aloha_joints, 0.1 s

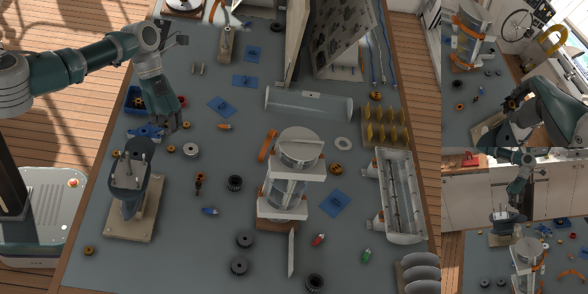R joints 105 54 -112 105 -120 92 -69, 563 -295 304, 1 -1 -100, 50 -86 2, 16, tips 15 30 124, 23 63 125, 5 59 124, -10 43 56, -22 42 51. Torso joints 830. Camera 596 -1042 1163, 9 62 -78, 100 -3 9
[1.831, 0.942, -1.947, 1.831, -2.091, 1.609, -1.199, 0.17, 0.015, 0.030, 0.124, 0.023, 0.063, 0.125, 0.005, 0.059, 0.124, -0.010, 0.043, 0.056, -0.022, 0.042, 0.051, 0.830]

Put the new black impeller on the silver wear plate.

[1.866, 1.060, -1.946, 1.935, -2.070, 1.714, -1.121, 0.02, 0.018, 0.053, 0.116, 0.021, 0.048, 0.120, 0.006, 0.052, 0.121, -0.011, 0.042, 0.056, -0.021, 0.042, 0.051, 0.830]
